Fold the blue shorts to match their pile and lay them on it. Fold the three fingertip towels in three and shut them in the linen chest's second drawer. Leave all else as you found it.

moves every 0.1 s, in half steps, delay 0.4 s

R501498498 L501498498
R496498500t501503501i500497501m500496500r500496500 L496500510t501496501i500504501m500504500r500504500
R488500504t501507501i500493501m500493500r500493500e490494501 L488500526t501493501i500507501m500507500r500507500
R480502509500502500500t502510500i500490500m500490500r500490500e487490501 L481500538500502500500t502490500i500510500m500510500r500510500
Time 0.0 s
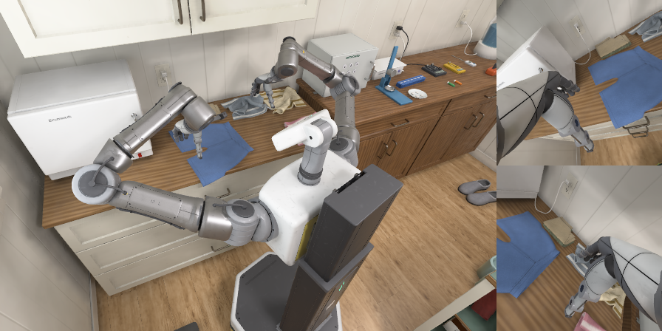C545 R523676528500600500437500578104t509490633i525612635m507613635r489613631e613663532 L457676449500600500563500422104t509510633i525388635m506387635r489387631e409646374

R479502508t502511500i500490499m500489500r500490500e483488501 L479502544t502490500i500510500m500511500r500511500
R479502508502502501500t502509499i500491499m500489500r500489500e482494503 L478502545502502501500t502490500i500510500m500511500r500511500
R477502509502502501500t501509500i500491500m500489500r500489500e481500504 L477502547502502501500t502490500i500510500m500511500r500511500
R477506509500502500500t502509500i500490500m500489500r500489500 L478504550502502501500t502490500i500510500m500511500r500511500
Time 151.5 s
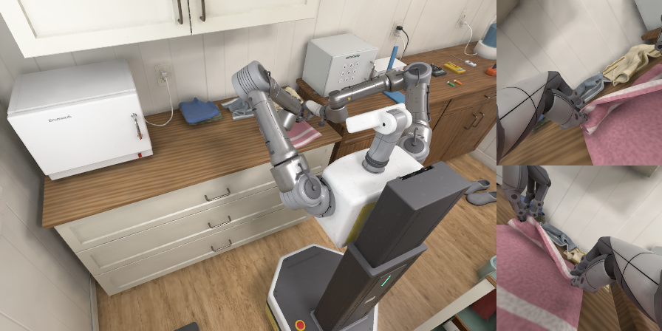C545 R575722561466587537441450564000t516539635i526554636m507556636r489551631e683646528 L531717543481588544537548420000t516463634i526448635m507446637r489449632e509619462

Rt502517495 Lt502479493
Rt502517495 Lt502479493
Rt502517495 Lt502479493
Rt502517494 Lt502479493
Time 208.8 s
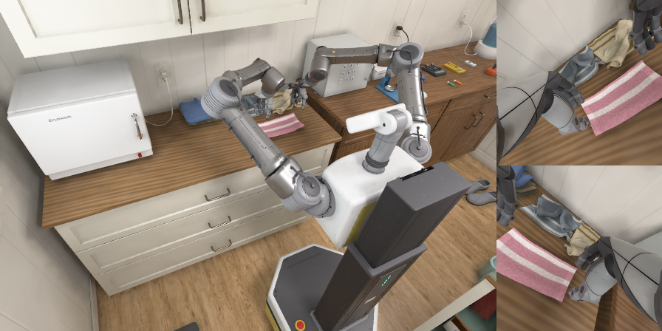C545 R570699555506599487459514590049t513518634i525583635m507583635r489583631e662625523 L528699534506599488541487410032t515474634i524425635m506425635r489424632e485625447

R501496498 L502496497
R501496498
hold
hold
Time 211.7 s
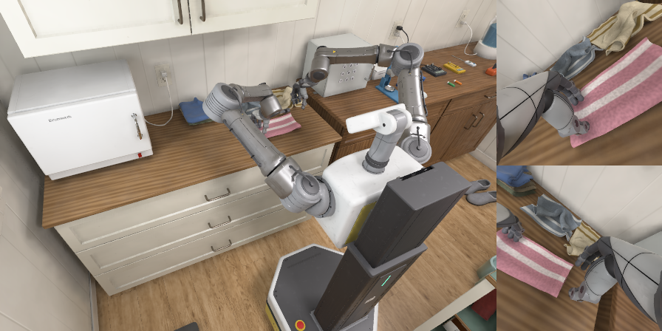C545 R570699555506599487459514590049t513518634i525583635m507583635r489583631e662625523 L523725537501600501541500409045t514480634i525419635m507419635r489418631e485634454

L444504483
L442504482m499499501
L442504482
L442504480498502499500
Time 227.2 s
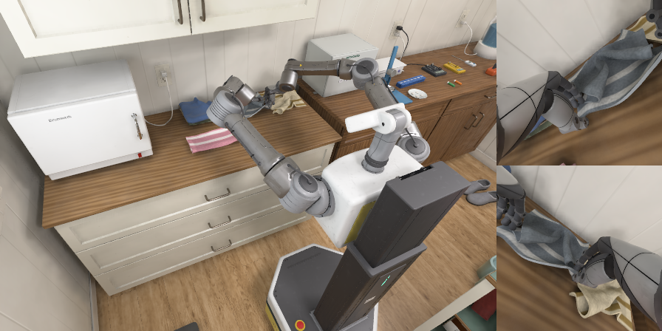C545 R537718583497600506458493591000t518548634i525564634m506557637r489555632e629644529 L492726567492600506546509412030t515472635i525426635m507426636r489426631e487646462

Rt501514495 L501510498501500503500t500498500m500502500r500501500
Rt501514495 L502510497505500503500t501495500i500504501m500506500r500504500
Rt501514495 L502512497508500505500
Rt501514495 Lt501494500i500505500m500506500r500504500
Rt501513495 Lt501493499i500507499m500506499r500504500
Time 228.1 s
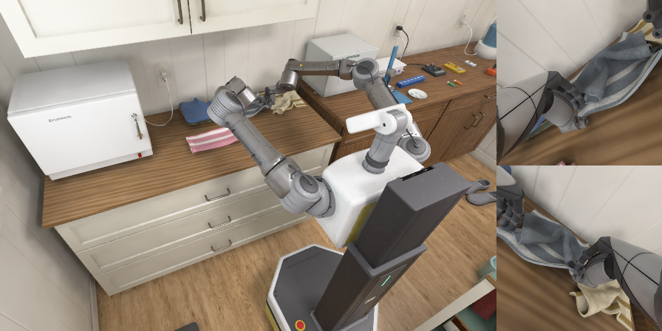C545 R537718583497600506458493591000t518548634i525564634m506557637r489555632e629644529 L492726566489599510545513412024t515471635i525429636m507433636r489430631e487644462

Rt501514495 Lt501492500i500506500m500505500r500504500
Rt501514495 Lt501492499i500508499m500506499r500504500
Rt501514495 Lt501492499i500503499m500506499r500504500
Rt501514495 Lt502491499m500506500r500504500
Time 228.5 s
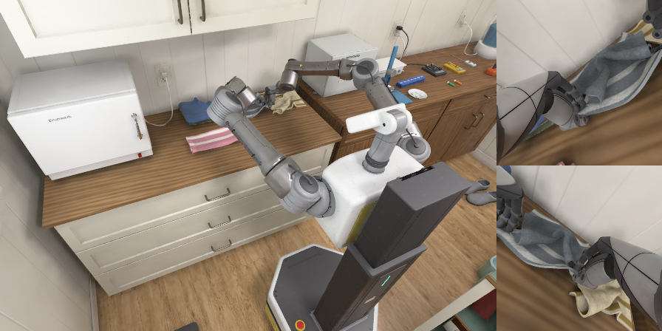C545 R537718583497600506458493591000t518547634i525564634m506557637r489555632e629644529 L492726566489599510545514412014t516467635i525435636m507439636r489435631e487644462

Rt501513495 Li499501499r500504500
Rt501513495 Lt501495498i499505499m499501499r500505500
Rt501513494 Lt501489497i498509498m499504498r500507500
Rt501513495 Lt502483494i498512496m499506497
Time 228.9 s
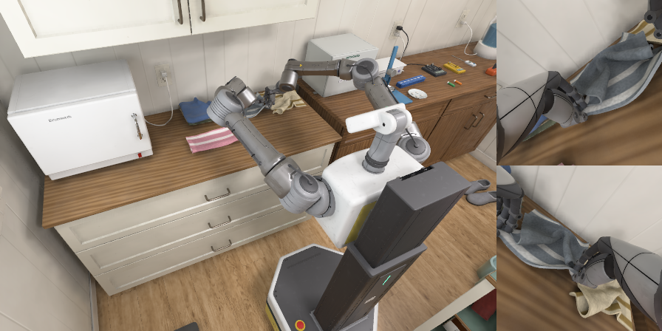C545 R537718583497600506458493591000t518548634i525564634m506557637r489555632e629644529 L492726567489599511545514412004t516462635i526438636m507446636r489441631e487644462

Rt501513495 Lt502481494i498513496
Rt501514495 Lt502482494
Rt501514495 Lt502483494
Rt501514495 Lt502483494
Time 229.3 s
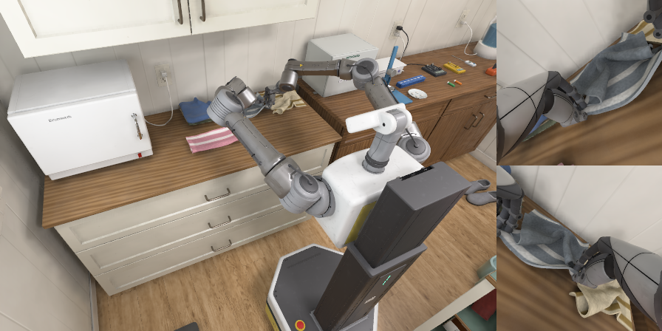C545 R537718583497600506458493591000t518548634i525564634m506557637r489555632e629644529 L492726567489599511545515412002t517460635i525439636m506446636r489447631e487644462

Rt501513495 L502510497t502483494
R500496500503500499500t501513495 L503498495t502483494
R500494500504500500500t501513495 L503484492498502499500t502483494
R500490500503500502500t501513495 L505470489499502497500t502484494
R501486498505500503500t501513495 L506456487501502498500t502484494
R504480493507500504500t501513495 L507452485503504499500t502484495
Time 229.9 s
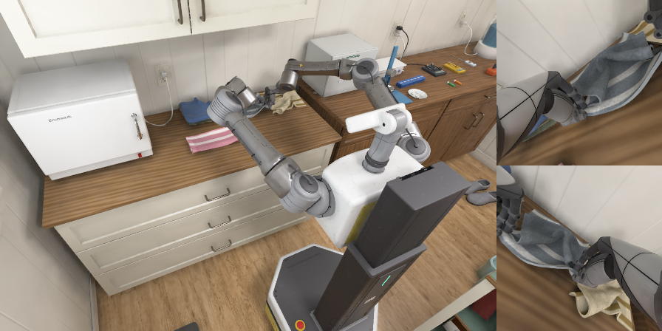C545 R537718583497600506458493591000t518548634i525564634m506557637r489555632e629644529 L492726567489599511545515412000t517459635i525441636m506446636r489449631e487644462

R506474490508500503500t501513495 L506452483506504499500t502484495
R508466488510500504500t501513495 L507452481507502500500t502485495
R510460485510500504500t501513495e508468488 L510452478509502501500t502484494m500507496e498468477
R511454479510500504500t501513495 L513452475508502503500t502485494i498510496m500506497
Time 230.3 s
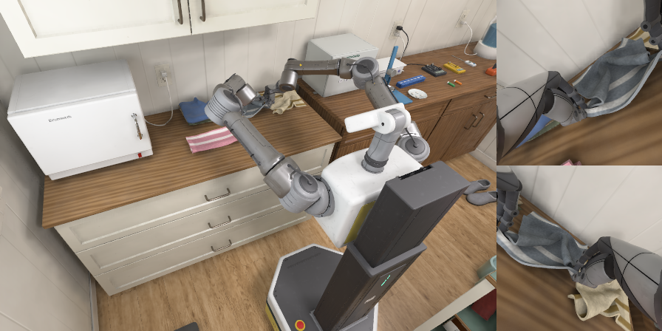C545 R537717584496600509458490590000t518548634i525564634m506557637r489555632e629642529 L493720565490599511544514412000t517457634i525442636m506446636r489449631e486641459

R513452475510500504500t501513495 L513452473508502503500t501485494
R515452476510500504500t501513495 L514452474509502501500t501485494
R514456478510500504500t501513495 L514454474509502501500t501485495
R515458476508500505500t501513495 L514456474508502503500t501486495
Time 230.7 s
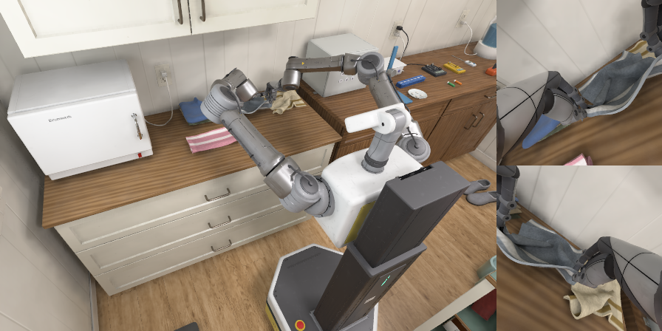C545 R538710582493599516459483589000t518548634i525564634m506557637r489555632e632635526 L494710562491598517542519411000t517456635i525442636m506450634r489449631e484633453

R517458473507500504500t501513495 L517458473507500504500t501486495
R519460474508502503500t501513495 L520458472507500504500t501486495
R520462472508500503500t501513495 L520462472507500504500t501486495
R520464472508500503500t501513495 L517466473507500504500t501486495
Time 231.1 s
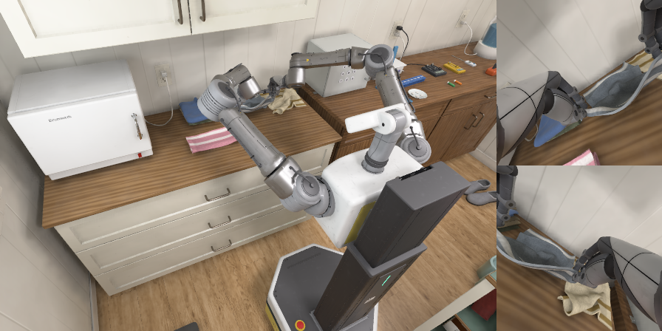C545 R541699577489596524459474587000t518548634i525564634m506557637r489555632e638625522 L497699556489596525540527413000t518456634i526441636m506451634r489449631e482625444

R519466474508500503500t501513495 L519466474507500504500t501486495
R517468473505500503500t501513495 L518470476505500503500t501486495
R517474477503500502500t501513495 L516474479503500502500t501486495
R511484486t501513495 L510486488502500501500t501486495
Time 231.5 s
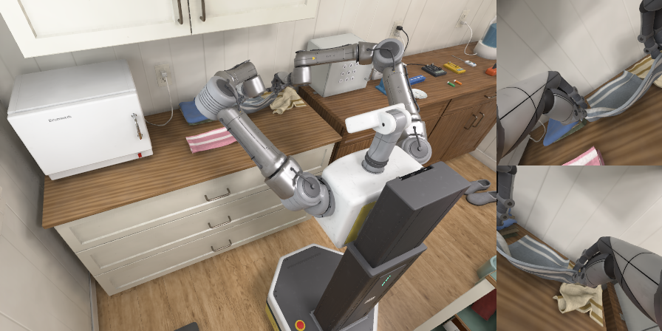C545 R544691572487595529460468586000t518548634i525564634m506557637r489555632e642619520 L500691551487595529540532414000t518456634i526441636m506451634r489449631e482620439

Rt501513495 L505494496t501486495
R500500500t501513495 Lt501486495
Rt501513495 Lt501486495
Rt501513495 Lt501486495
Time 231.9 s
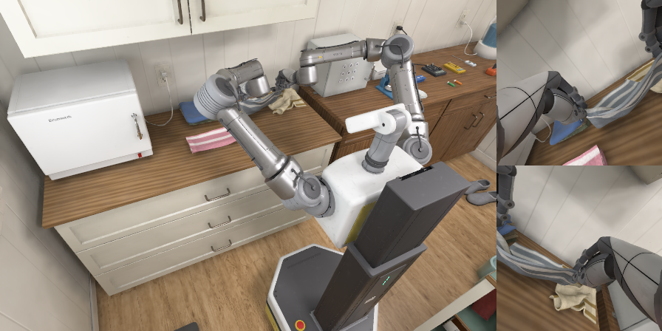C545 R548684567484593534461463584000t518548634i525564634m506557637r489555632e647615517 L503684546485593534539537416000t518455634i526441636m506451634r489449631e483616435

Rt501513495 Lt501486495
R502496497t501513495 L502498497t501486495
R502496497t501513495 L502498497t501486495
R502498497t501513495 Lt501486495
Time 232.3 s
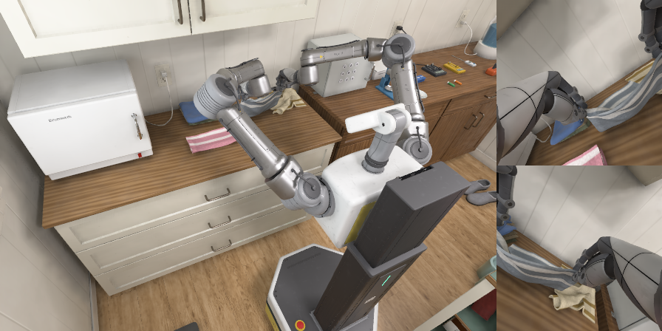C545 R548684566485593533461463584000t518548634i525564634m506557637r489555632e647614516 L504684546485593534539537416000t518455634i526441636m506451634r489449631e483616435

Rt501513495 Lt501486495
Rt501513495 Lt501486495
R501498498502500501500t501513495 Lt501486495
Rt501513495 Lt501486495
